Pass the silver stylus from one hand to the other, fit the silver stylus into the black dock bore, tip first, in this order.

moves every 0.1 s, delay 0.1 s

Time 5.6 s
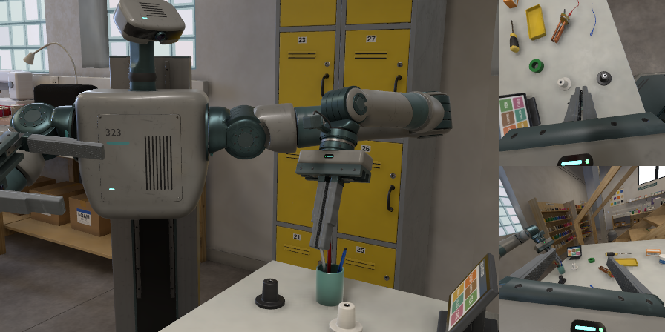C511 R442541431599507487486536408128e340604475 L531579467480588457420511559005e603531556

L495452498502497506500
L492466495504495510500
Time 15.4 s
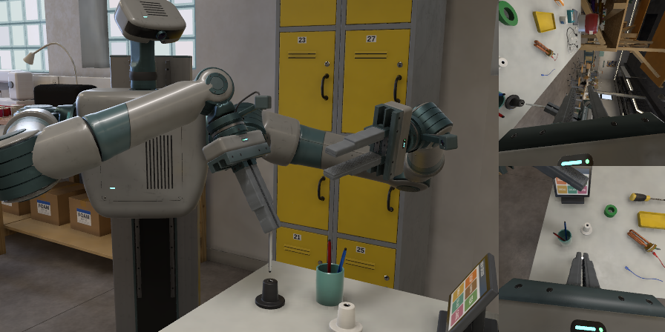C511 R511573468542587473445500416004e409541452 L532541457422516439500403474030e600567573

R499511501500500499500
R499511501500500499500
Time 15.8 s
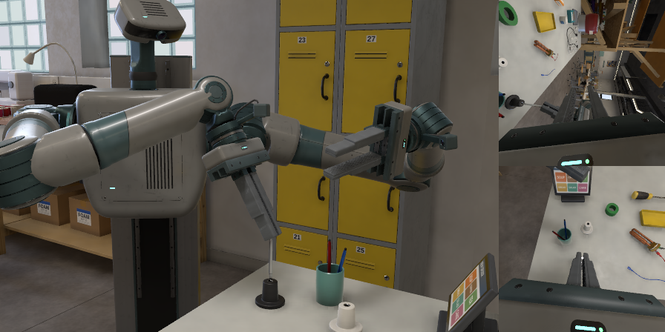C511 R511577468543586473445501416004e409544452 L532541456422516439500403474030e600566573

R499511501
R499513501
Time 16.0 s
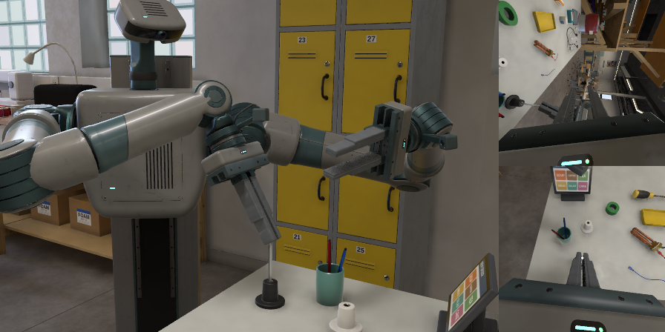C511 R511578468543586473445501416004e408545452 L532541457422516439500403474030e600566573

R499514501
R499515501
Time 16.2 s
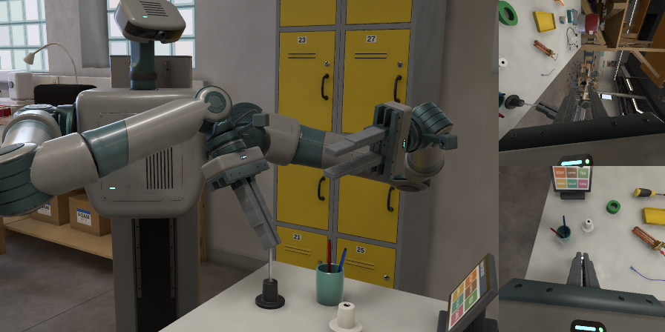C511 R511581468543586473445501416004e408547452 L532541456422516439500403474030e600566573

R499513501
R499510501
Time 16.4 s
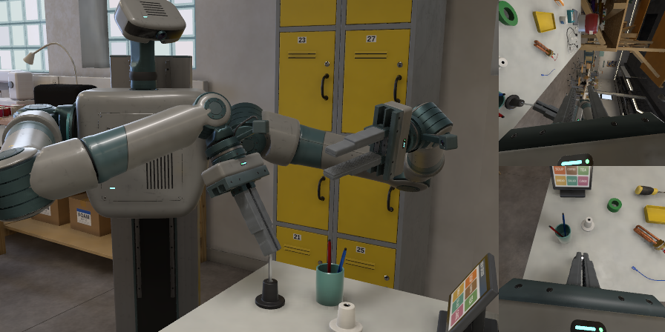C511 R511584468543586473445501416004e408548452 L532541457422516439500403474030e600566573

R499506501
hold
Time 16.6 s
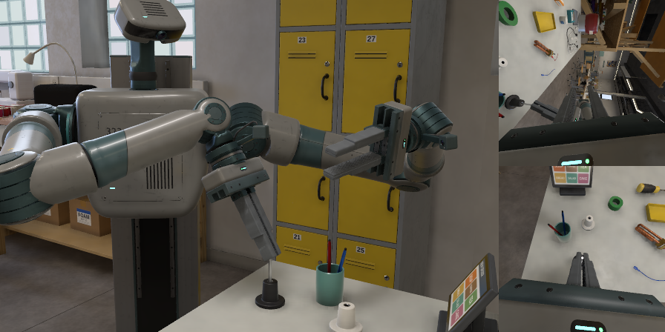C511 R511585468543586473445501416004e407550452 L532541457422516439500403474030e600566573

hold
hold
R499501501500500500535
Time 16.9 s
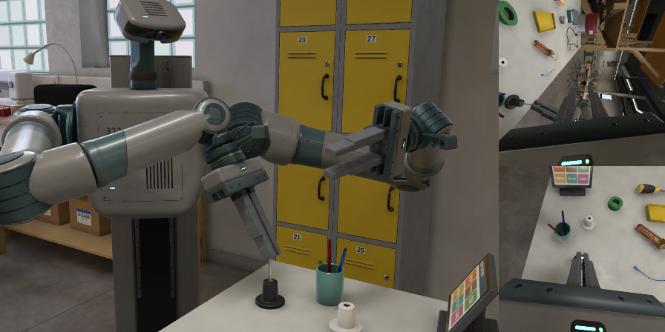C511 R511585468543586473445501416004e407550452 L532541457422516439500403474030e600566573

R498498501
R495485503
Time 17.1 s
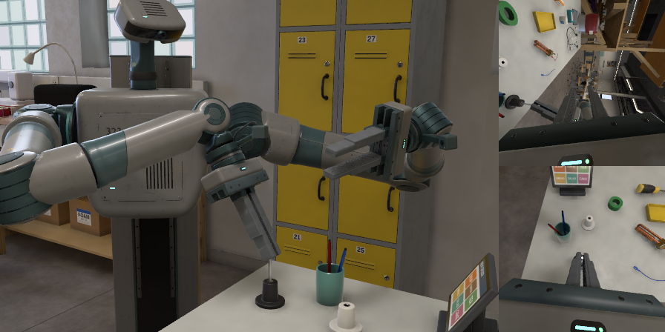C511 R511586468543586473445501416021e407550452 L532541457422516439501403474030e600567573

R490467507
R485451511
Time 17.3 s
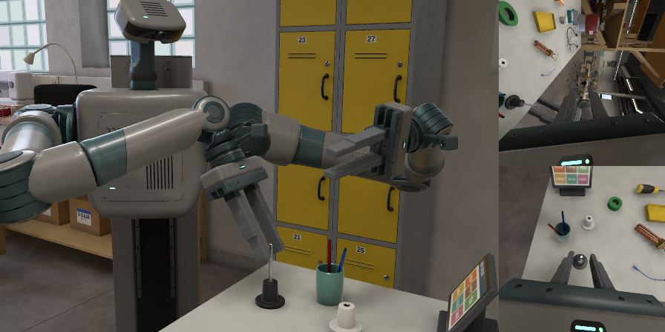C511 R510583468543586473445501416039e407550452 L532541456422516439501403474030e600567573

R483444512
R484447511e494451500
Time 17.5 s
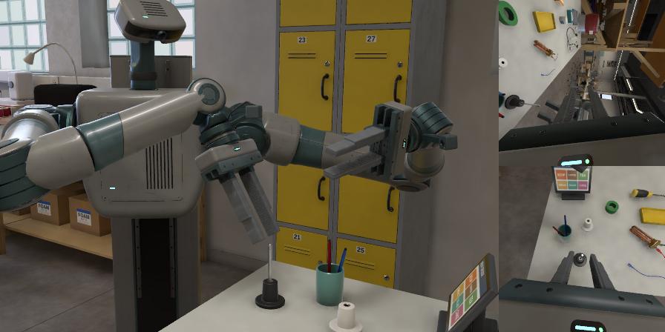C511 R507574470544586472445501416039e406545451 L532541457422516439500403474030e600567573

R486456509e492453501
R491472506e493467501
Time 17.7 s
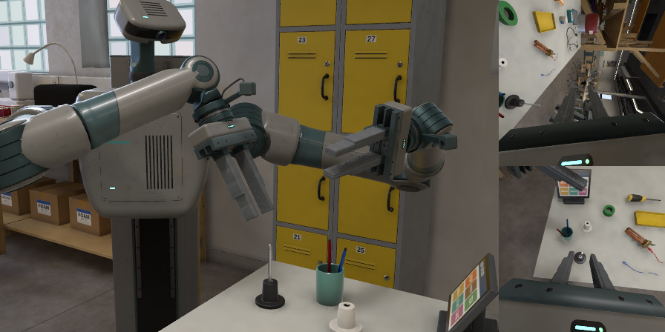C511 R505565472544586472445501416039e406537451 L532541457422516439501403474030e600567573

hold
R498496502
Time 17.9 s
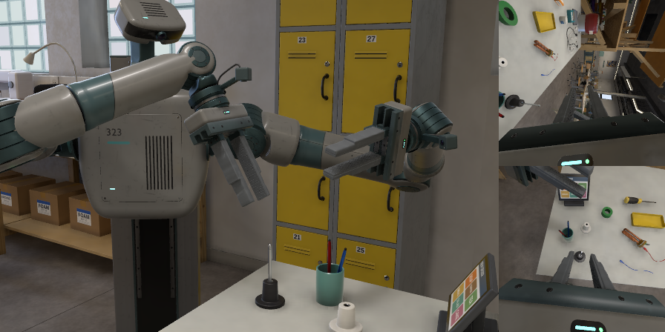C511 R503560473543586472445501416039e404529451 L532541457422516439500403474030e600567573

R499499501
hold
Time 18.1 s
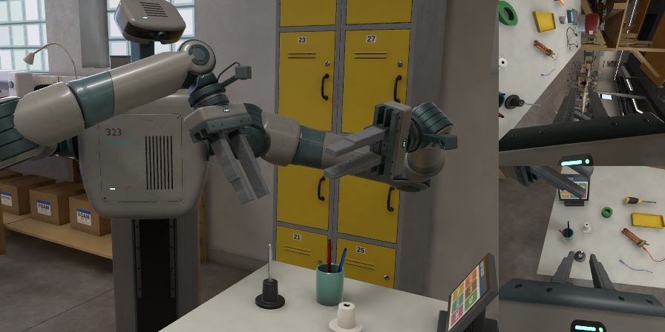C511 R503560473543586473445501416039e404528451 L532541456422516439500403474030e600567573

hold
hold
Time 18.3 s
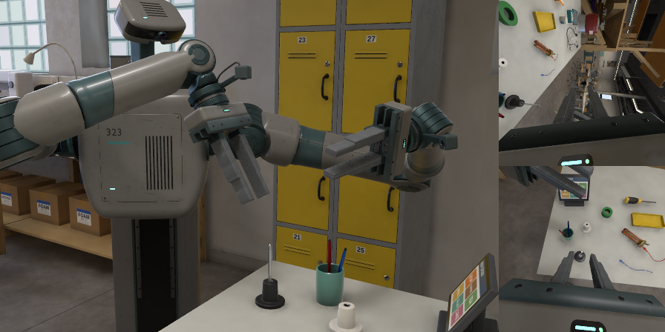C511 R503560473543586473445501416039e404528451 L532541456422516439500403474030e600567573

hold
hold
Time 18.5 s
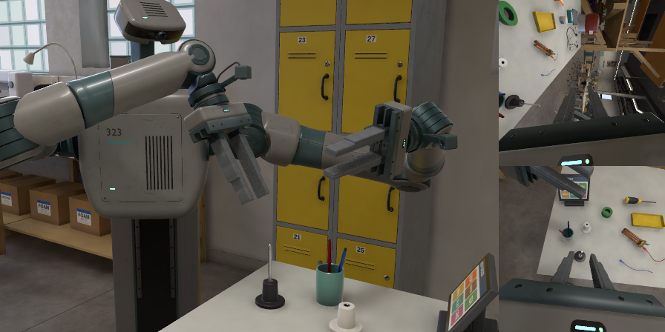C511 R503560473543586473445501416039e404528451 L532541457422516439500403474030e600567573

hold
hold
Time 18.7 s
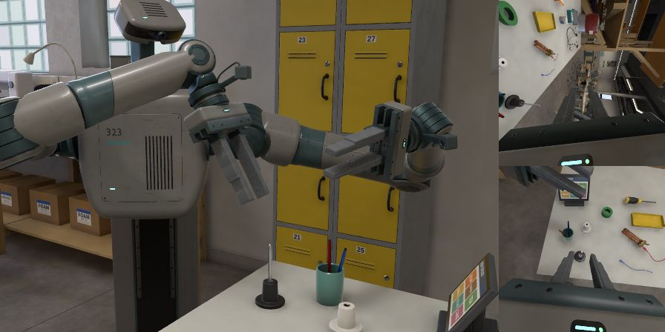C511 R503560473543586473445501416039e404528451 L532541456422516439500403474030e600567573

done
